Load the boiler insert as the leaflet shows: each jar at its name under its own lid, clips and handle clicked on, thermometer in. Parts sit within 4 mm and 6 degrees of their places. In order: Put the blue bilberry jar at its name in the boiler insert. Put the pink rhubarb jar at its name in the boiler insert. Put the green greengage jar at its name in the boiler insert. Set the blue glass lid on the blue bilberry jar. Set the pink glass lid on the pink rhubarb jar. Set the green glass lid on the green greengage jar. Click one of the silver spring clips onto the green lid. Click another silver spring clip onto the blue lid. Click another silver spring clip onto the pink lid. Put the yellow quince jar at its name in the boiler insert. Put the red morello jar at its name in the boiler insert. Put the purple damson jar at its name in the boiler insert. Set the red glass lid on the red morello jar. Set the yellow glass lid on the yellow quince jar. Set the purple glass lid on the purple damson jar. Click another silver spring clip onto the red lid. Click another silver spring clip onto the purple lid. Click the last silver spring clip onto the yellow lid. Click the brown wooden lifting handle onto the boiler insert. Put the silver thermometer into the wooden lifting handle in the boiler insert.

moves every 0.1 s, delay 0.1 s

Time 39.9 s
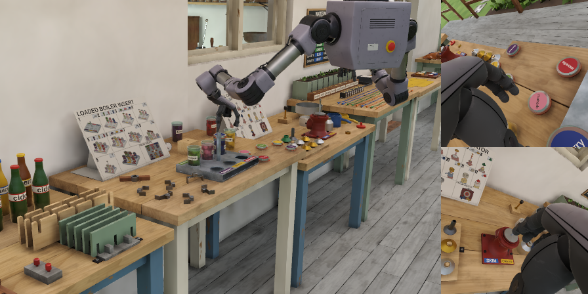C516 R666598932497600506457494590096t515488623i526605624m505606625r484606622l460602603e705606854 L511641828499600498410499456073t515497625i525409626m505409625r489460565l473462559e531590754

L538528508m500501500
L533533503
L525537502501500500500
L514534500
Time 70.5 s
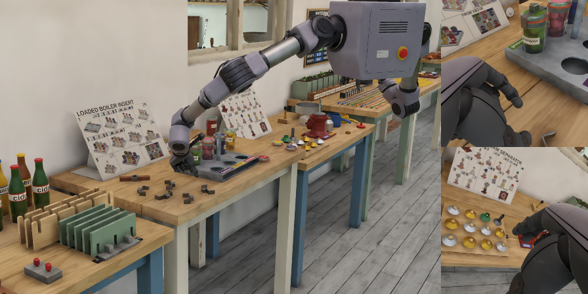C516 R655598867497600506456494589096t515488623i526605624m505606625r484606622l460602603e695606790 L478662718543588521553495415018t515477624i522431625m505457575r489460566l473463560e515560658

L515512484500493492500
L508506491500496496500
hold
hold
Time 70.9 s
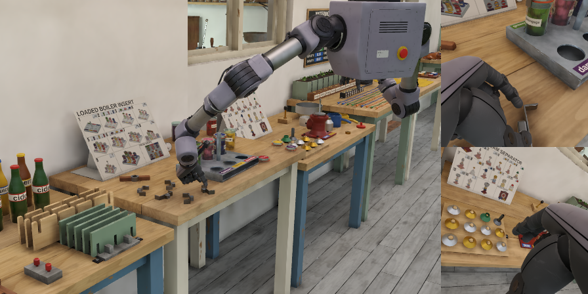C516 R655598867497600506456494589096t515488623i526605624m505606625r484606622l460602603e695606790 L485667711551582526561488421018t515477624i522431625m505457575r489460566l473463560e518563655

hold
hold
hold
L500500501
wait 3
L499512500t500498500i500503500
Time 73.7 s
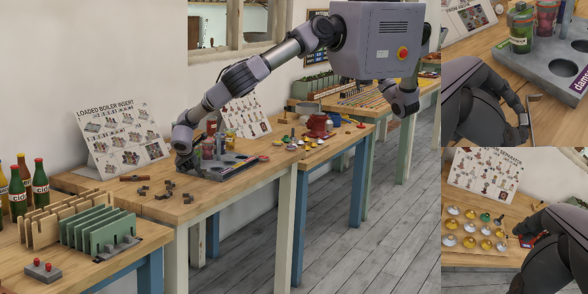C516 R655598867497600506456494589096t515488623i526605624m505606625r484606622l460602603e695606790 L481660728544588515543495410005t514470624i521442625m505457565r488459557l473462553e515563659

L491473544503514512500m500499498r500499499l500499498
L492474542504513512500
L494474542504513513500t503489497r500499499
L497474542504513514500
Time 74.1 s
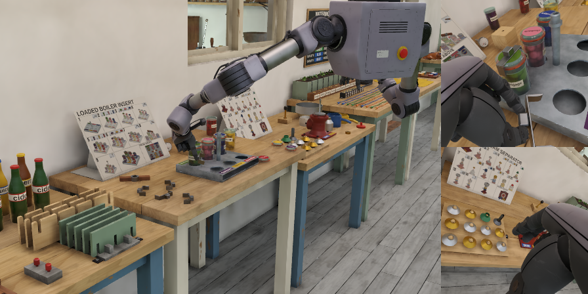C516 R655598867497600506456494589096t515488623i526605624m505606625r484606622l460602603e694606790 L476648746529595512522505403006t514470624i521442625m505456563r488458556l472461551e513564664

L500475540504512513500
L502475540504511514500
L505475539505510515500
L508476538505509515500
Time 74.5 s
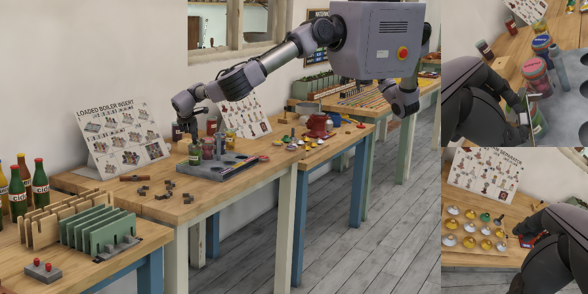C516 R655598867497600506456494589096t515488623i526605624m505606625r484606622l460602603e694606790 L477637764511598514503514401006t514469624i521442625m505456563r488457556l472461551e513570668

L510476538505509515500
L514476537505509515500
L516476536505508516500
L518477535506507517500
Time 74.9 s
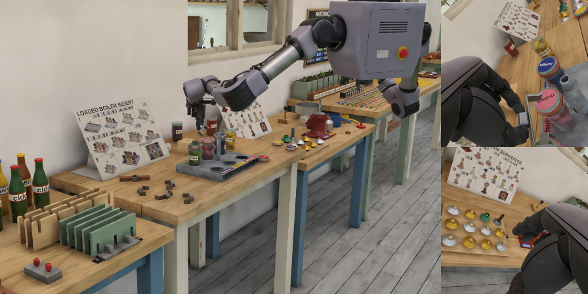C516 R655598867497600506456494589096t515488623i526605624m505606625r484606622l460602603e694606790 L481627779493598520488519403006t514469624i521442625m505456563r488457556l472461551e516577673

L521478534506506517500
L523480533505505517500
L524482533505505517500
L525487536506505518500
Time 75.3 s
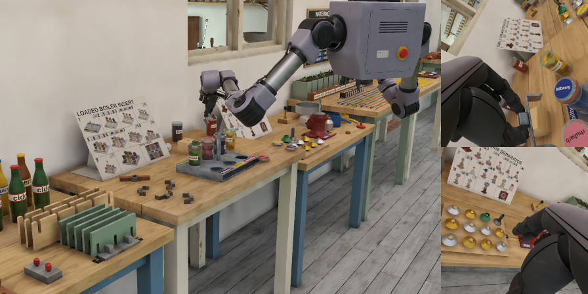C516 R655598867497600506456494589096t515488623i526605624m505606625r484606622l460602603e694606790 L489618794470591529474522406006t514469624i521442625m505456563r488457556l472461551e526592683

L525496536506503518500
L524511533506502518500
L521525528505502518500
L515537519505501518500
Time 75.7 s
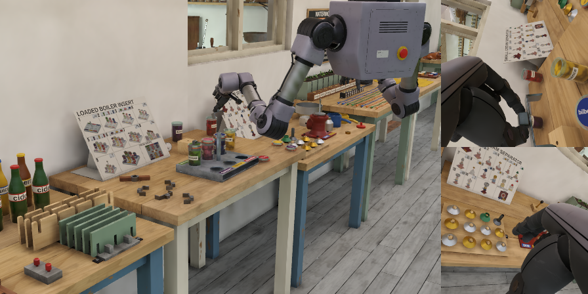C516 R655598867497600506456494589096t515488623i526605624m505606625r484606622l460602603e694606790 L499618809449577539463522409006t514469624i521442625m505456563r488457556l472461551e548609702

L510543511505500518500
L506538504504499515500
L503528501503499510500
L501515500502499506500
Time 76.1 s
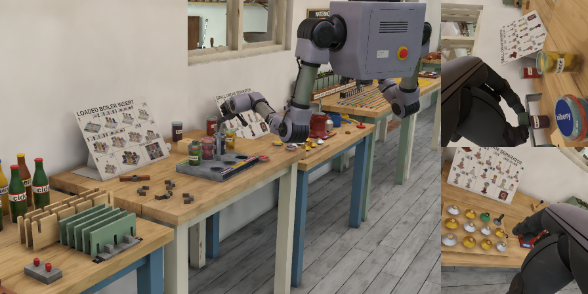C516 R655598867497600506456494589096t515488623i526605624m505606625r484606622l460602603e694606790 L502634814433560543459518411006t515469624i521442625m505456563r488457556l472461551e568615706

L500505499
hold
hold
L500503500502499499500
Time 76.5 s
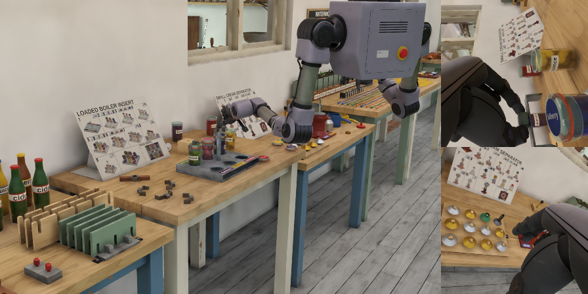C516 R655598867497600506456494589096t515488623i526605624m505606625r484606622l460602603e695606790 L502636814430557543459517411006t515469624i521442625m505456563r488457556l472461551e571615706

L501507499504498498500t504489497i499510497m500499499l500499500
L501512499
L500516500
L500517500
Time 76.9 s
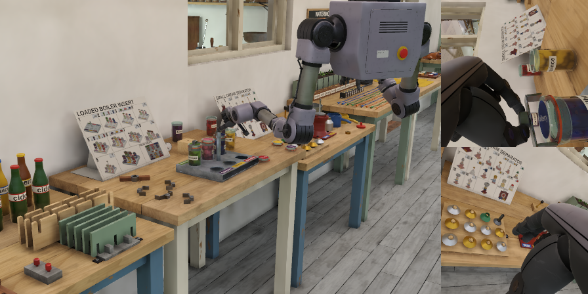C516 R655598867497600506456494589096t515488623i526605624m505606625r484606622l460602603e695606790 L502640813431557544461521410006t516469624i521442626m505455562r488457556l472460551e571615705

L502516498499500499500
L503516497498500498500
L503518496
L503521495497500497500t502491498i499511496
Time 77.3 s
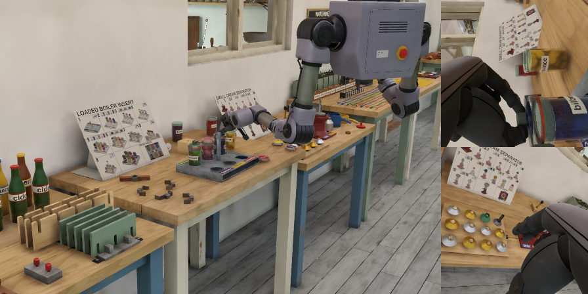C516 R654598867497600506456493589096t515488623i526605624m505606625r484606622l460602603e695606790 L502644813431557544461522410005t514469623i521442626m505455562r488457556l472460551e572615705

L503521495
L503516497497500498500
L502509498497500499500
L501500499498500500500
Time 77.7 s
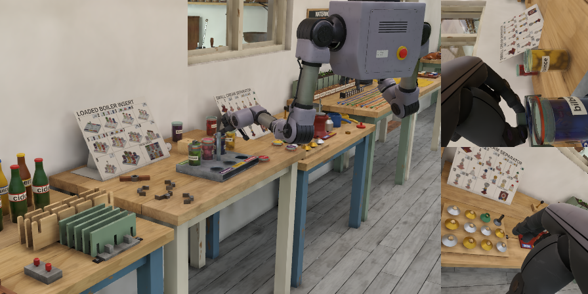C516 R654599867497600506456494589096t515488623i526605624m505606625r484606622l460602603e695606789 L502644813431557544462522410006t513469624i521442625m505455562r488457556l472460551e572615705

L500492500499500501500
L499490501
Lt501491498i499509497
Lt501489497i499510496
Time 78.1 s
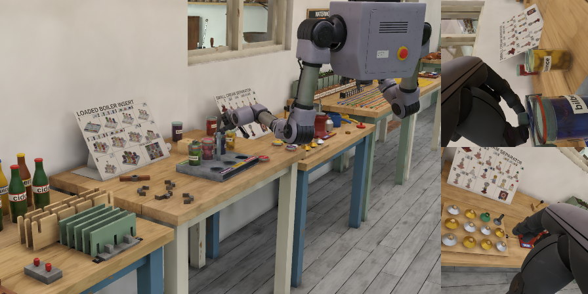C516 R655598867497600506456494589096t515488623i526605624m505606625r484606622l460602603e695606790 L502642813430557543461521410006t514470624i521442625m505455562r488457556l472460551e572615706

hold
hold
hold
hold
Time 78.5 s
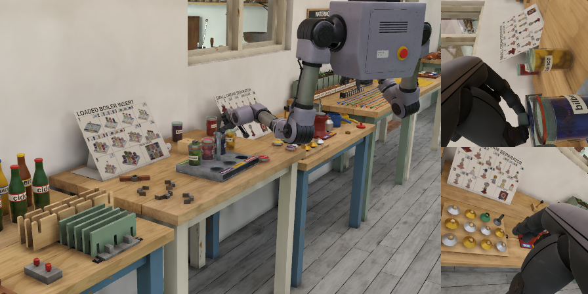C516 R655598867497600506456494589096t515488623i526605624m505606625r484606622l460602603e695606790 L502641813430557543461521410006t514470624i521442625m505455562r488457556l472460551e572615706

hold
hold
hold
hold
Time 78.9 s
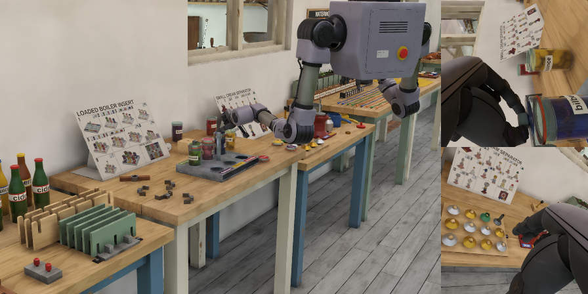C516 R655598867497600506456494589096t515488623i526605624m505606625r484606622l460602603e695606790 L502641813430557543461521410006t514470624i521443625m505455562r488457556l472460551e572615706

L501500500501502501500
L502502500501504502500
L502505499
L501506499
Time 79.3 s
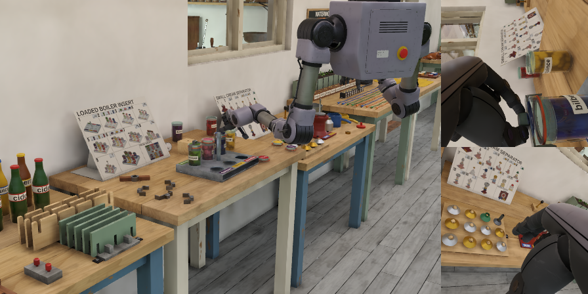C516 R655598867497600506456494589096t515488623i526605624m505606625r484606622l460602603e695606790 L503643813431555546458521412006t514470624i521443625m505455562r488457556l472460551e571615705

hold
hold
Lt500492498i499507497
Lt500497499i500502499
L500499500t500501500i500499500
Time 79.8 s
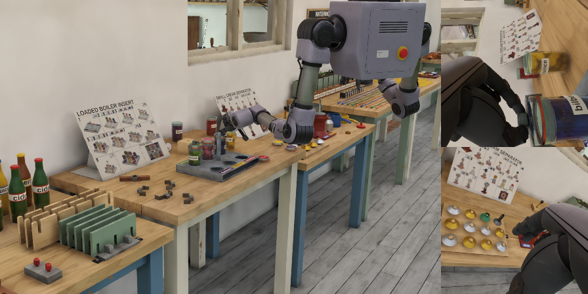C516 R655598867497600506456494589096t515488623i526605624m505606625r484606622l460602603e695606790 L503643813431555546458521412006t514470624i521442625m505455562r488457556l472460551e571615704

L500498500
L500493500t500501500
L500486500500499500500i500499500
L501476497500495499500t500503500i500497500
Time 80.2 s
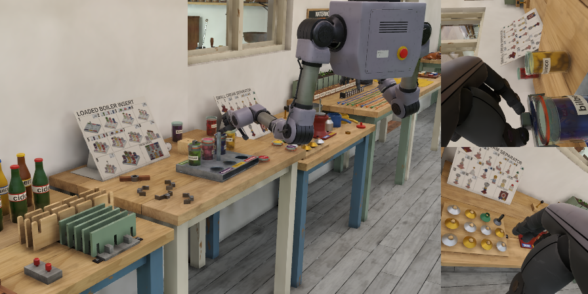C516 R655598867497600506456494589096t515488623i526605624m505606625r484606622l460602603e695606790 L503642813431555546458521412009t514472624i521441625m505455562r488457556l472460551e571615704

L503467491500490498500t501506500i501491500m500501505r500501504l500501503
L505469476499485497500t501506500i501491500m500502507r500501505l500501504
L506476462499483496500t501503500i501493500m500501508r500501505l500501504
L508490453500482497500m500500506r500501505l500501504
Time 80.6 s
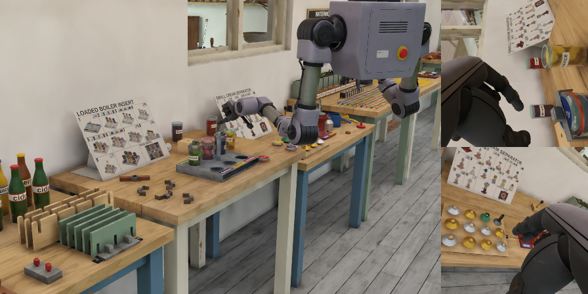C516 R655598867497600506456494589096t515488623i526605624m505606625r484606622l460602603e695606790 L504630808427558536471522407017t514476624i522434625m505456566r488458559l473461554e577616703

L508503450500482497500m500500505r500501505l500501504
L508511452499483497500r500501504
L507514455499484497500l500501502
L506515457499484497500
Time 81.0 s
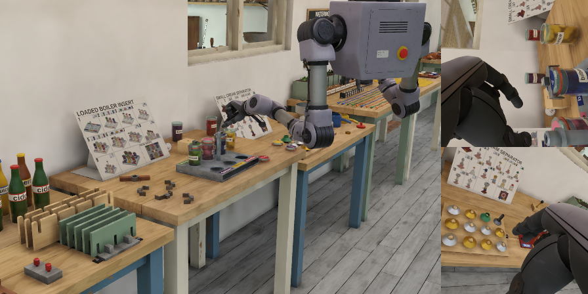C516 R655598867497600506456494589096t515488623i526605624m505606625r484606622l460602603e695606790 L507629786423562516497522403019t515477624i522431625m505457573r489460565l473462558e588614690

L504515457499485497500
L502516456499485498500
L501517455499484497500
L500517454499483497500
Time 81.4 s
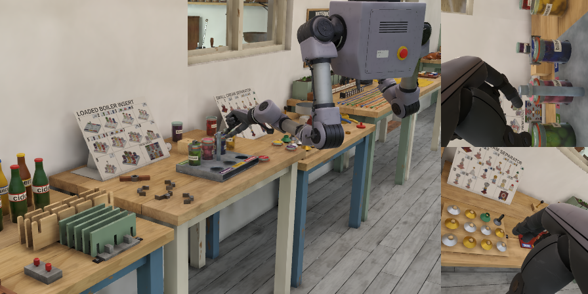C516 R655598867497600506456494589096t515488623i526605624m505606625r484606622l460602603e695606790 L509636766424565498521521404019t515477624i522431625m505457574r489460566l473463559e592611676

L498517452499482497500
L496517451499482497500
L494517452499483497500
L493518450500488497500
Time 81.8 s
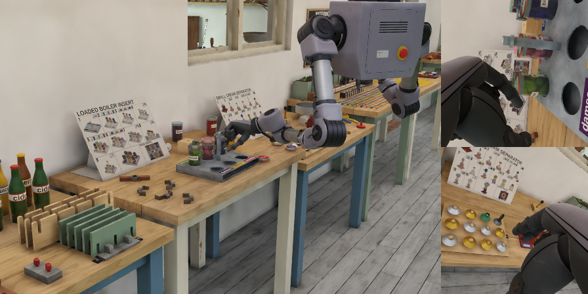C516 R655598867497600506456494589096t515488623i526605624m505606625r484606622l460602603e695606790 L508644742432569476549518414019t515477624i522431625m505457574r489460566l473463559e589604660

L492518450500493498500
L490517450
L490518451
L490519449
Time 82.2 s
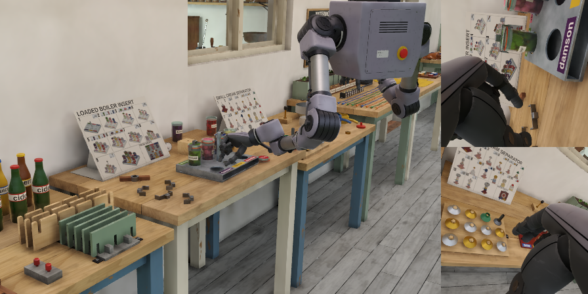C516 R655598867497600506456494589096t515488623i526605624m505606625r484606622l460602603e695606790 L505651722436571470557516419019t515477624i522431625m505457574r489460566l473463559e580594647

L491519453
L493518462
L495516472
L497509486
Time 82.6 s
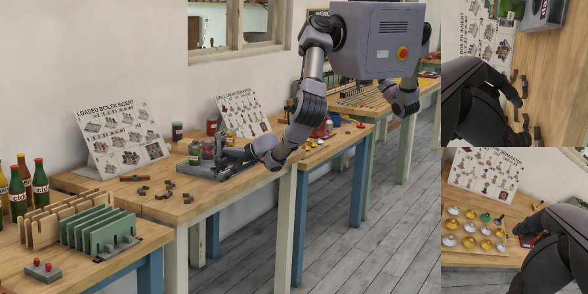C516 R654598867497600506456494589096t515488623i526605624m505606625r484606622l460602603e695606790 L501659702436571470556516419019t515477624i522431625m505457574r489460566l473463559e568581635

L499503496
hold
hold
B501501499
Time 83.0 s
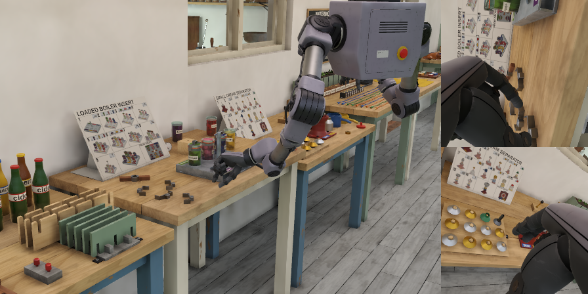C516 R655598867497600506456494589096t515488623i526605624m505606625r484606622l460602603e695606790 L500662698436571470556516419019t515477624i522431625m505457574r489460566l473463559e567579634

B502508493
B503521481
B505536468
B508548457
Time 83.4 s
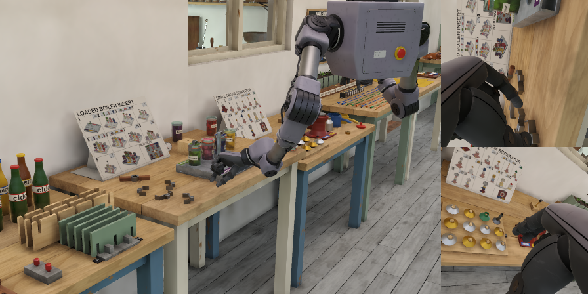C516 R655598866497600506458494591096t515488623i526605624m505606625r484606622l460602603e693606787 L497662701436571471555516418019t515477624i522431625m505457574r489460566l473463559e561579635

B510555451
B510556450
B509553452
B507545460
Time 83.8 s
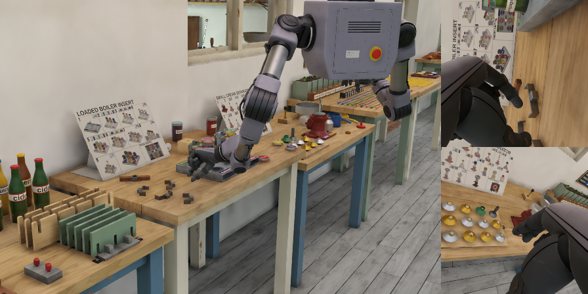C516 R653598855498600506471493596096t515488623i526605624m505606625r484606622l460602603e679606772 L473662715432571481542516411019t515477624i522431625m505457574r489460566l473463559e527579641

B506533470
B503518483
hold
hold
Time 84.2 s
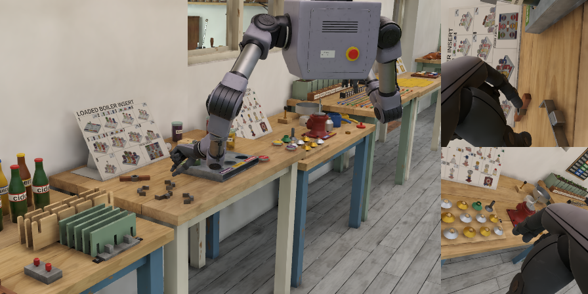C516 R650599849498600506481493598096t515488623i526605624m505606625r484606622l460602603e669606764 L457661726430571487534516407019t515477624i522431625m505457574r489460566l473463559e505579647

hold
hold
hold
hold
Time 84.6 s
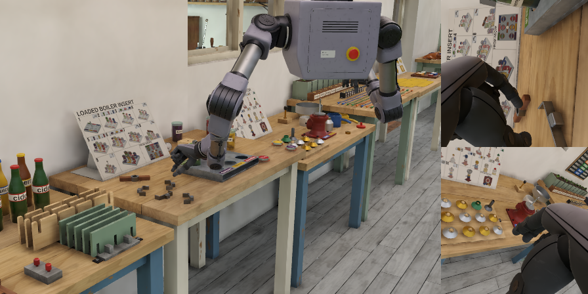C516 R651598849499600506480494598096t515488623i526605624m505606625r484606622l460602603e670606764 L458662726431571487534516407019t515477624i522431625m505457574r489460566l473463559e506579647

L501509500
L501517499
L502513500
hold
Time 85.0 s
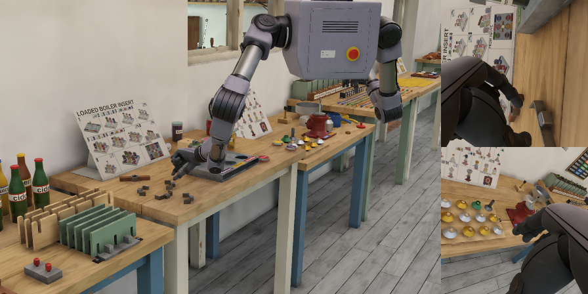C516 R651598849499600506480494598096t515488623i526605624m505606625r484606622l460602603e669606764 L459666726431571487534516407019t515477624i522431625m505457574r489460566l473463559e508582648

L500501500t500499500
hold
L500502500
L499512501499499500500t500496500i499504500
